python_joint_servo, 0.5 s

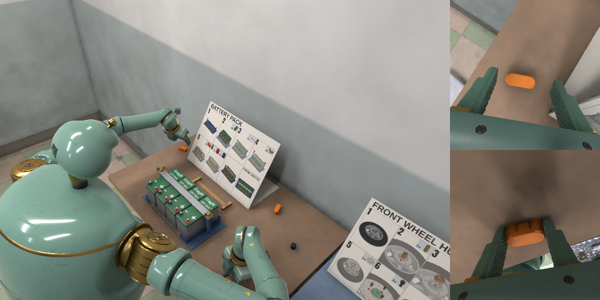R joints 65 88 -75 132 -120 92 46, 301 -345 795, -22 14 -97, -52 -85 0, 45. L joints 95 20 -89 46 -129 71 16, 765 227 846, 45 4 -89, 8 -100 0, 66. Torso joints 228. Base. Camera -185 -624 1800, 66 42 -62, 55 -84 2
right.servo_j([1.131, 1.530, -1.315, 2.298, -2.087, 1.609, 0.807])
right.gripper.move(0.045)
left.servo_j([1.665, 0.347, -1.562, 0.804, -2.255, 1.247, 0.284])
left.gripper.move(0.066)
torso.move(0.228)
base.move(0.000, 0.000, 0.000)

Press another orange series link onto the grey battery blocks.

right.servo_j([1.169, 1.560, -1.268, 2.331, -2.056, 1.682, 0.782])
right.gripper.move(0.035)
